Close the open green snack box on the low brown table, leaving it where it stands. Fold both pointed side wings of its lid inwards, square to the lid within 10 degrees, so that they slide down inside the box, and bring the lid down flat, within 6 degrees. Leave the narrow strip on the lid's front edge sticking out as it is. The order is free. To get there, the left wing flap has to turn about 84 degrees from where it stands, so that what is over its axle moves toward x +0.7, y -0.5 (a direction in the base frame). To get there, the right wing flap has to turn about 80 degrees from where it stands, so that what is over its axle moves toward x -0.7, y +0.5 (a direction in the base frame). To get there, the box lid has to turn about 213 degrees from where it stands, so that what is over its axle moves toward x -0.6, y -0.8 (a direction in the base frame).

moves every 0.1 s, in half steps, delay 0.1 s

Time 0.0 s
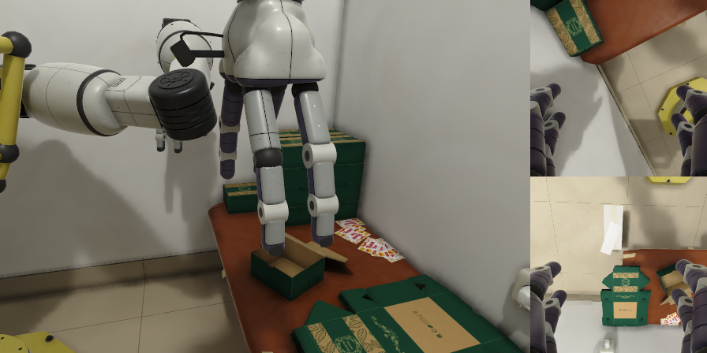C520 R500547356500600500469500595202t529383735i529616735m471616735r471384735e423482269 L429572533500600500482500402201t529617735i529383734m471383734r471617734e457528426

hold
R500496500 L500496500e500506504
R499486502e497490501 L500488500e501510509
R497474501e497480503 L500476500e497492507
R497462501e493468506 L500466500e491468501
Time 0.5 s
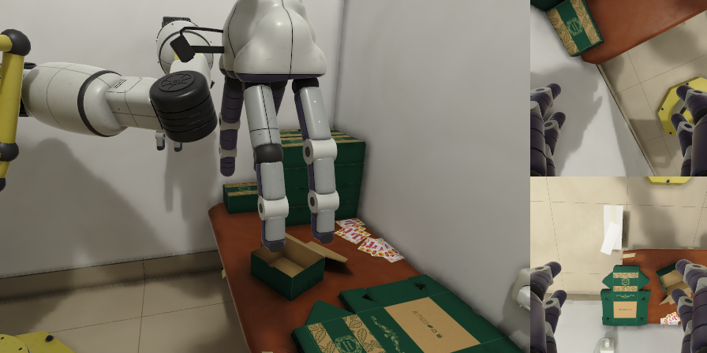C520 R500545356500600500469500595202t529383735i529616735m471616735r471384735e422481269 L429570533500600500482500402201t529617735i529383734m471383734r471617734e457529426

R498452499e491460507 L500456500e489452500
R500448500e492460508 L497452501e491462505
R501454498e492458508 L500450500e492470510
R500454500e491456507 L500452500499500497500e491466505
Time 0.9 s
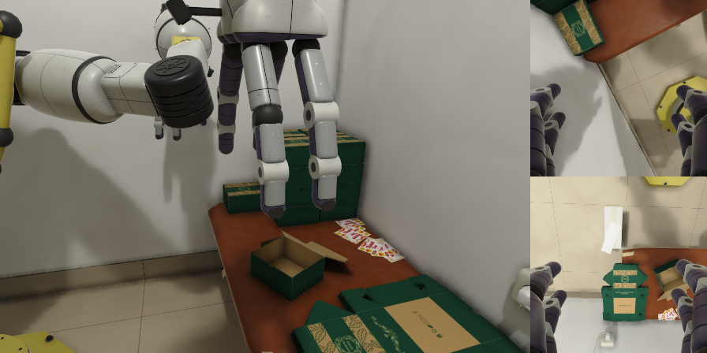C520 R500535356500600500469500595202t529383735i529616735m471616735r471384735e421473271 L429560533500600500482500402201t529617735i529383734m471383734r471617734e455521427

R500454500499500497500e491454505 L500456500e489456500
R500454500e491456505 L500456500e489456500
R502456501e491456505 L500456500e492466503
R500454500e493456506 L500454500e493470506
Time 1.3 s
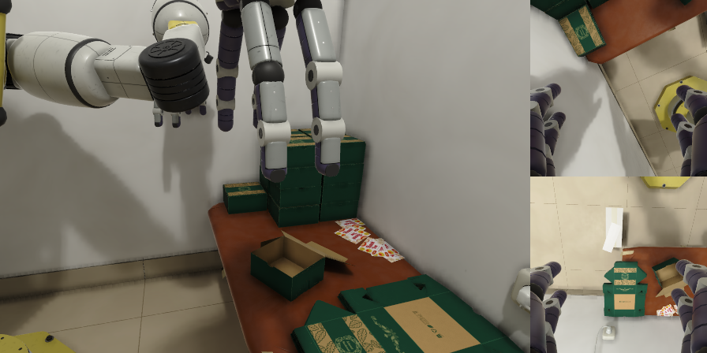C520 R500526356500600500469500595202t529383735i529616735m471616735r471384735e419464272 L429551533501600500482500402201t529617735i529383734m471383734r471617734e453513427

R500456500e493456506 L500456500500500500500e492464503
R500462500e494460504 L500460500e492460499
R500462500e496460505 L500462500e492458499
R500460500e496460505 L500460500e492458499
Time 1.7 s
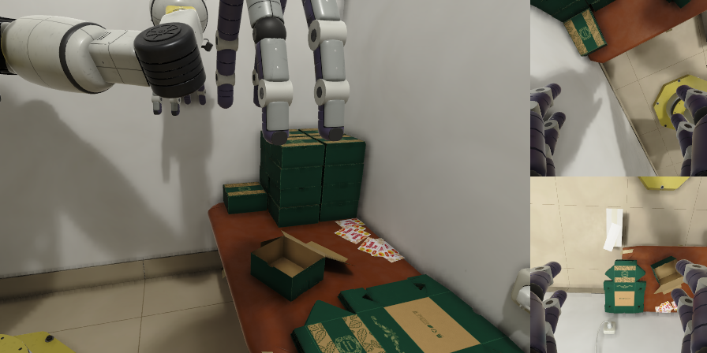C520 R500517356500600500469500595202t529383735i529616735m471616735r471384735e418455274 L429542533501600500482500402201t529617735i529383734m471383734r471617734e452506428

R502458501e496458505 L500458500e493456497
R500458500e496458505 L500456500e493456497
R500460500500500500500e497460503 L500458500e495466502
R500460500e497458503 L502458501e495474507
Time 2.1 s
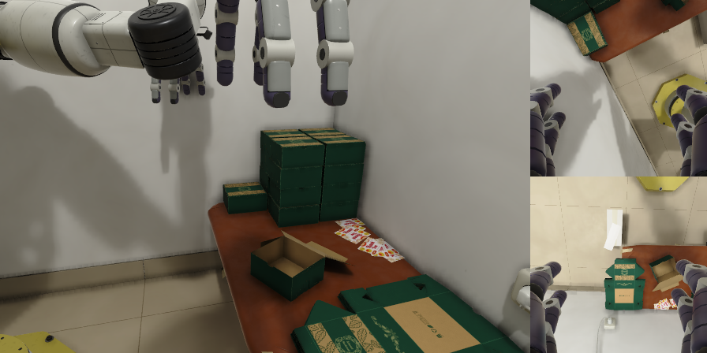C520 R500508356501600500469500595202t529383735i529616735m471616735r471384735e417446275 L429533533501600500482500402201t529617735i529383734m471383734r471617734e450497427

R500456500e497456503 L500456500e496470505
R500456500e497458503 L500458500e495464502
R503462499e498462504 L500460500e496460500
R502470501e500466500 L500468500499500502500e494462498
